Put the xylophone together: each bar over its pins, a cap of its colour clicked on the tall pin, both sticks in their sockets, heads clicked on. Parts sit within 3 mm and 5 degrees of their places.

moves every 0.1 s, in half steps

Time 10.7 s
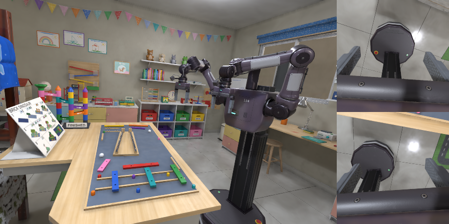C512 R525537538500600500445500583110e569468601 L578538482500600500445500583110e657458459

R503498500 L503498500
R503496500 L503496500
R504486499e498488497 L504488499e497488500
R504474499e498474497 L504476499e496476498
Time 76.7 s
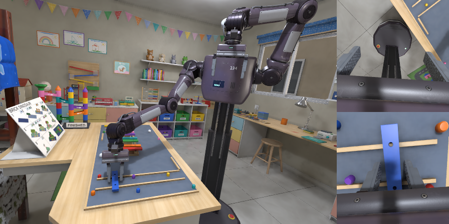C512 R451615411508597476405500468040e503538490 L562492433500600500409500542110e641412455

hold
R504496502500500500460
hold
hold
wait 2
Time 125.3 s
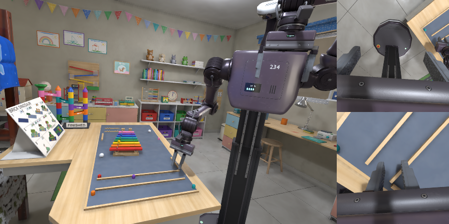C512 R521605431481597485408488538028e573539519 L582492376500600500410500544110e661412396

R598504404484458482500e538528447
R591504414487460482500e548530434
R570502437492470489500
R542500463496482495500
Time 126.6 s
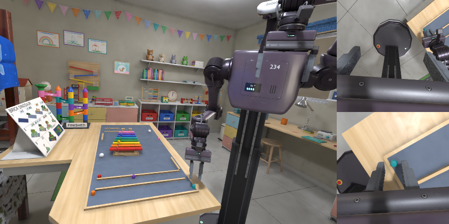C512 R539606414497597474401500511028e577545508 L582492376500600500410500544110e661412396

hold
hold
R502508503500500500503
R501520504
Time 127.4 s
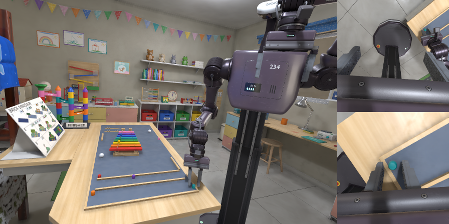C512 R538616414497597474401500511031e571545511 L582492376500600500410500544110e661412396

R503512500
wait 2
R501498502
hold
R501498502500502500469
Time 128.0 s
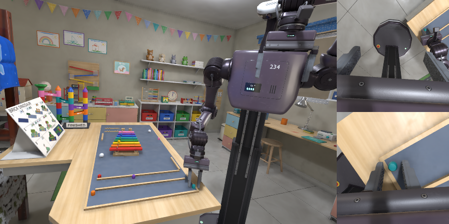C512 R538616414497597474401500511031e570545511 L582492376500600500410500544110e661412396

hold
hold
hold
hold
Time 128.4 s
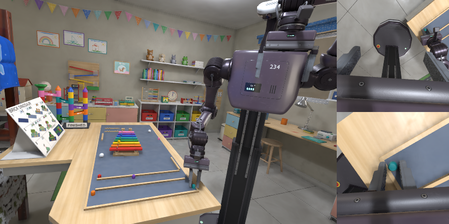C512 R538616414497597474401500511016e570545511 L582492376500600500410500544110e661412396

hold
hold
hold
R501490502
R501474502
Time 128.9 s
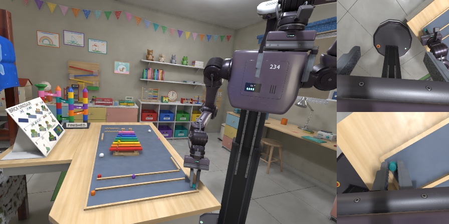C512 R538616414497597474401500511015e571545511 L582492376500600500410500544110e661412396

R492452509502506506500
R476428521505518514500
R451432544509530518500
R424456572512538519500
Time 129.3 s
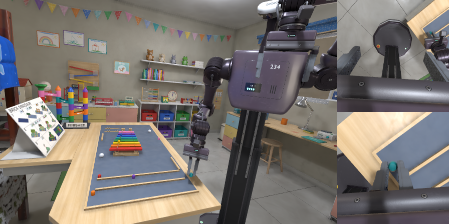C512 R532603419486597479403491524015e564542517 L582492376500600500410500544110e661412396

R407478590515542516500
R404492595519542516500
R404498595521544514500
R402498596523544510500
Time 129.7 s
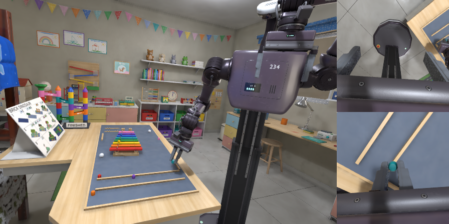C512 R511600440471596499417476551015e561537523 L582492376500600500410500544110e661412396

R403498598520544507500
R407498595515544504500
R408498594508542501500
R410500593504542502500
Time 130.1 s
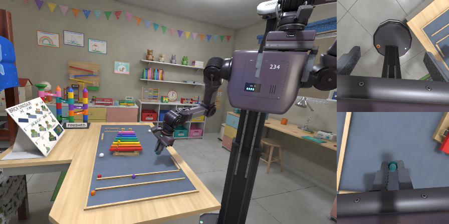C512 R490600460472594519439467572015e570544514 L582492376500600500410500544110e661412396

R407500593500544503500
R407500590495542504500
R407500590491542504500
R406500588483542508500
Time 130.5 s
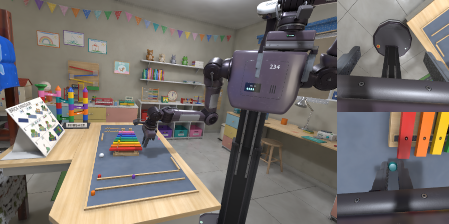C512 R469600480478595524466470589015e567552498 L582492376500600500410500544110e661412396

R407500585479542508500
R408500584479542508500
R407498585480542510500
R405500587480542513500
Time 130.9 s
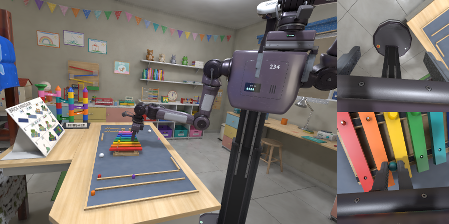C512 R449600499479596515498484599015e550556483 L582492376500600500410500544110e661412396

R408500584478542511500
R412502579480540510500
R428504564485532506500
R452506543492522503500
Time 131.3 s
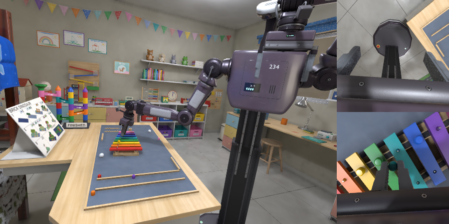C512 R430601516476597508528499596015e529550482 L582492376500600500410500544110e661412396

R477504522500512503500
R493500508
hold
R502498499498500501500
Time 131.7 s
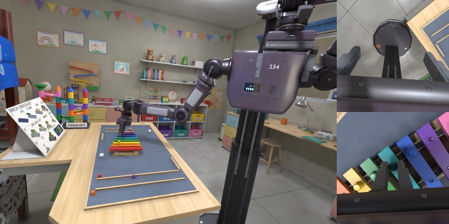C512 R426602519476597509533499594015e525548483 L582492376500600500410500544110e661412396

hold
hold
R501506502
R501514502
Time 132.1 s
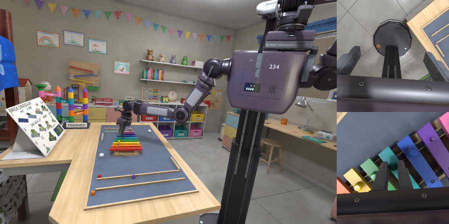C512 R426603519476597508533500594015e525548483 L582492376500600500410500544110e661412396

R501518502
R503520500
R504524499
R504530499
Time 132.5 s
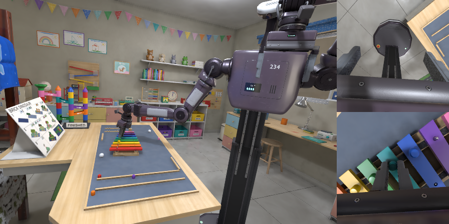C512 R426606519475596509533500594015e525548483 L582492376500600500410500544110e661412396

R506530498
R507536500
R507538500
R507534500
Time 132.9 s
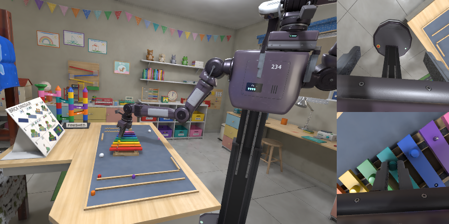C512 R426606519473596509533500594015e525548483 L583493376500600500410500544110e661412396

R504520499
R501504502
R501500502
hold
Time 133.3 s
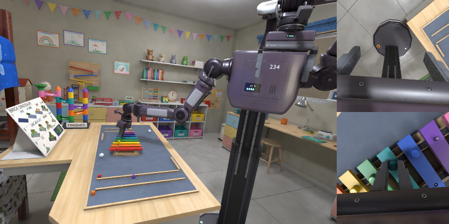C512 R426606519475597508533500594015e525548483 L582493376500600500410500544110e661412396

hold
R503496500
hold
hold
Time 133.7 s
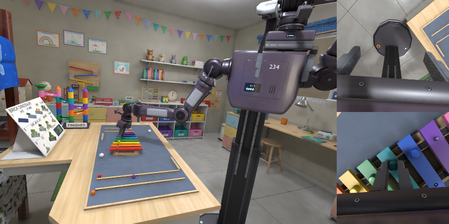C512 R426606519475597508533500594015e525548483 L582492376500600500410500544110e661412396

hold
R503496500500500500513
hold
hold
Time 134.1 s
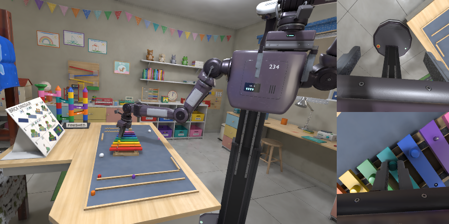C512 R426606519475597508533500594015e525548483 L582492376500600500410500544110e661412396

hold
hold
hold
hold
R501486502
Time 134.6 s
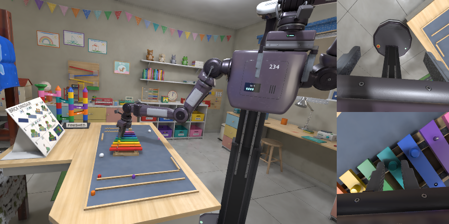C512 R426606519475597508533500594028e525548483 L582492376500600500410500544110e661412396

R500470500500498500500
R501464474500482500500
R504470439500464500500
R505484414500450500500
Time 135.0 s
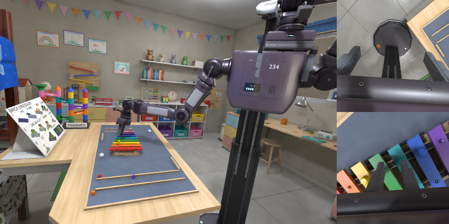C512 R426600513475597505519500598028e526549481 L582492376500600500410500544110e661412396

R504496402500442500500
R504504399500438500500
R504508399500438500500
R503508400499438498500
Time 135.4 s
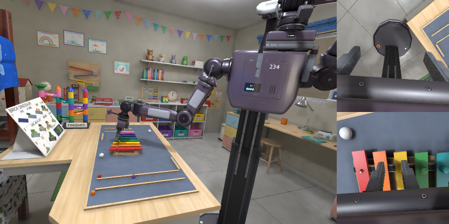C512 R427601490475597494474499596028e528551474 L582492376500600500410500544110e661412396

R505506401497438500500
R507506400498438501500
R507506400500440500500
R505504401500440500500
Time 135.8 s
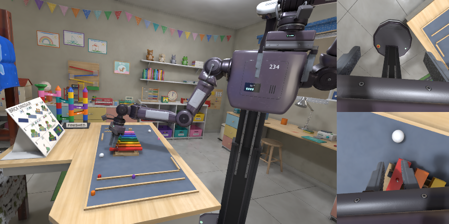C512 R427602468481597483432500574028e527550467 L582492376500600500410500544110e661412396

R507506402498438501500
R509506403497438500500
R509506403499440498500
R508506401500438500500
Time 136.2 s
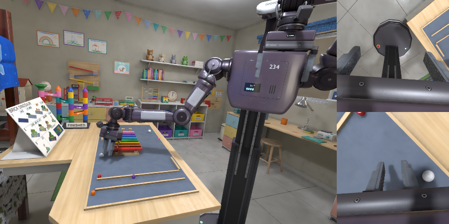C512 R429604446492597476406500534028e521547463 L582492376500600500410500544110e661412396

R508506404498438501500
R509504408498442501500
R508504414500446500500
R506502435500458500500
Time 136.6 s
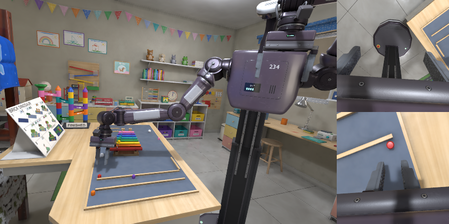C512 R430606425503597475401500489028e512540459 L582492376500600500410500544110e661412396

R506500461500474500500
R506498481498486501500
hold
R503496500
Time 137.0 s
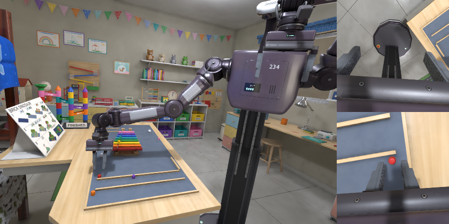C512 R430607419506597475403500476028e509537458 L582492376500600500410500544110e662412396

hold
R503498500500500500503
R503504500
R504514502
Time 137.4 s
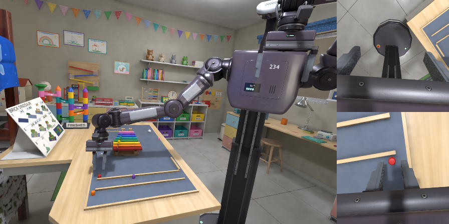C512 R430608419506597475403500476028e509536458 L582492376500600500410500544110e661412396

R506526501
R506536501
R506532501
R504522502
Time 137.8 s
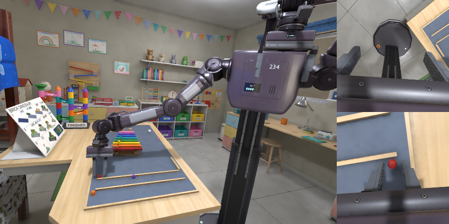C512 R431615419506597475403500476031e507535459 L582492376500600500410500544110e662412396

R503512500
hold
hold
hold
hold
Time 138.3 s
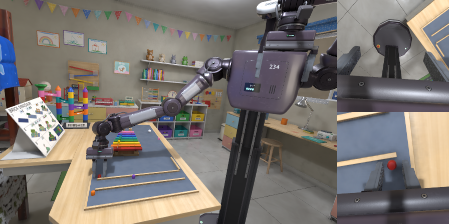C512 R431617419506597475403500476031e506534459 L582492376500600500410500544110e662412396

R507496502
R507494502
hold
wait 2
R504496502500502500469
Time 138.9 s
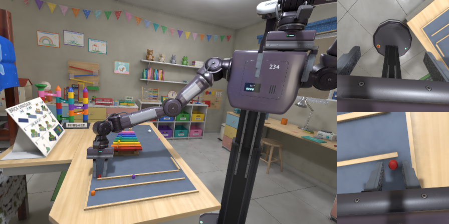C512 R431616419506597475403500476031e507535459 L582492376500600500410500544110e662412396

hold
hold
hold
hold
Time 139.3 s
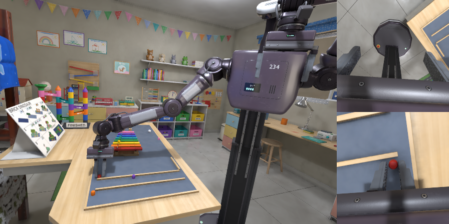C512 R431616419506597475403500477015e507535459 L582492376500600500410500544110e661412396

hold
R503492500
R503480500
R506468511500502500500
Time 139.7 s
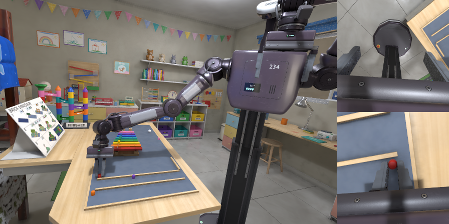C512 R431615419506597475403500477015e508536459 L582492376500600500410500544110e661412396

R506458538500512500500
R508458567500524500500
R508470594500536500500
R509480608499542498500
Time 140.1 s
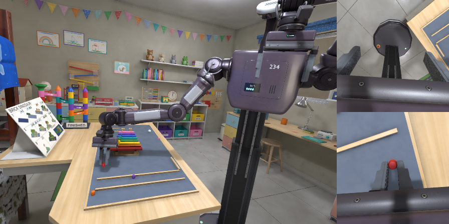C512 R432607433501597475400500494015e516543462 L582492376500600500410500544110e662412396

R508484614500544500500
R508484614500544500500
R507484612500544500500
R506484608500544500500
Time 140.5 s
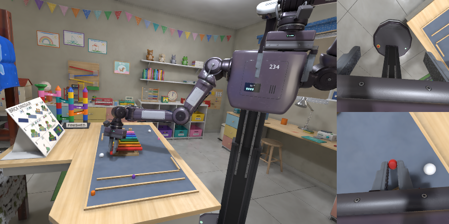C512 R433604458493596475404500528015e523548465 L582492376500600500410500544110e661412396

R507486602502540499500
R507488585502532499500
R504492559501522502500
R504494535501514502500
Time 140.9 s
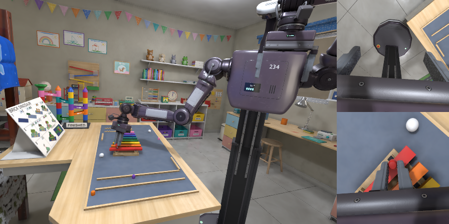C512 R434602476487597478414500551015e525549468 L582492376500600500410500544110e661412396

hold
R504498502
hold
hold
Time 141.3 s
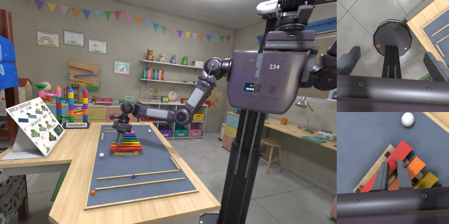C512 R434602478486597478415500553015e525549468 L582492376500600500410500544110e661412396

hold
hold
R500498500
hold
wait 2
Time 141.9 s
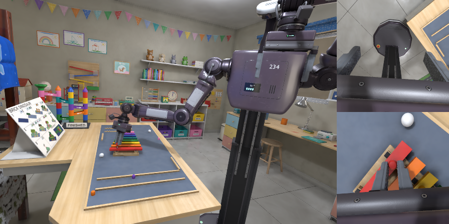C512 R434602478486597478415500553015e525549468 L582492376500600500410500544110e661412396

R503504500
R503512500
R501518502
R502520503
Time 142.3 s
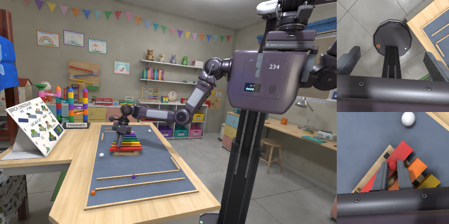C512 R434605478487597478415500553015e525549470 L582492376500600500410500544110e661412396

R504520502
R506518501
R507522500
R507526500
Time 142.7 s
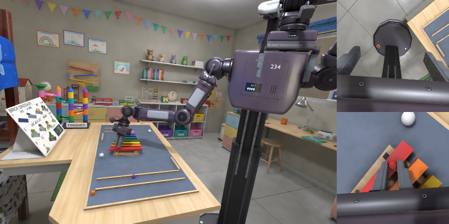C512 R434606478484596478415498553015e526549471 L583492376500600500410500544110e661412396

R509528498
R507526500
R506512501
R503500500
